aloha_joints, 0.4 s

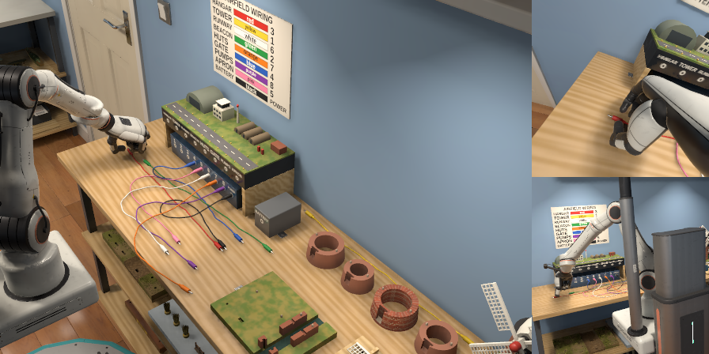R joints -45 16 115 -63 27 101, 540 443 15, 4 28 -96, 99 -16 -1, 11, tips 24 44 155, 25 90 157, 9 62 105, -14 57 94, -30 55 84. Torso joints 408. Base. Camera -134 -1266 1181, 48 65 -59, 80 -60 0
[-0.783, 0.285, 1.999, -1.106, 0.472, 1.767, 0.08, 0.024, 0.044, 0.155, 0.025, 0.090, 0.157, 0.009, 0.062, 0.105, -0.014, 0.057, 0.094, -0.030, 0.055, 0.084, 0.408, 0.000, 0.000, 0.000]

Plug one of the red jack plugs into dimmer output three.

[-0.775, 0.303, 2.007, -1.160, 0.439, 1.832, 0.01, 0.024, 0.049, 0.155, 0.026, 0.082, 0.156, 0.009, 0.062, 0.105, -0.014, 0.057, 0.094, -0.030, 0.055, 0.084, 0.408, 0.000, 0.000, 0.000]
